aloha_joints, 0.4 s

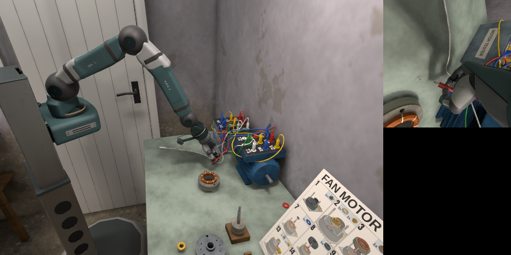R joints 43 56 100 -10 -88, 477 -438 39, -9 -74 -67, 81 33 -48, 0, tips 18 35 106, 19 55 108, 6 45 63. Torso joints 754. Base. Camera -112 -967 657, 56 67 -49, 75 -66 -3
[0.755, 0.973, 1.738, -0.176, -1.535, 0.00, 0.018, 0.035, 0.106, 0.019, 0.055, 0.108, 0.006, 0.045, 0.063, 0.754, 0.000, 0.000, 0.000]

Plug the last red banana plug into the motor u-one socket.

[0.763, 0.854, 1.880, -0.065, -1.505, 0.00, 0.020, 0.052, 0.096, 0.022, 0.039, 0.098, 0.006, 0.044, 0.062, 0.754, 0.000, 0.000, 0.000]
